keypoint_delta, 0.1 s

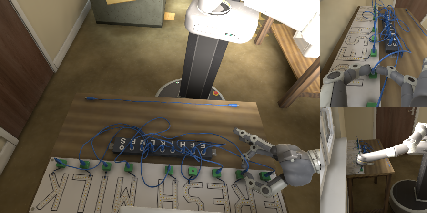R 273 589 169, -79 61 4, 6 2 100, 11, tips 0 -19 158, 30 125 157, 0 16 160, -30 124 157. Base. Camera 645, 1 82 58, 100 -2 0

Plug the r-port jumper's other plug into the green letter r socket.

R502499500500499507499499491t500504500i500500500m500495500r500500500 B500500500
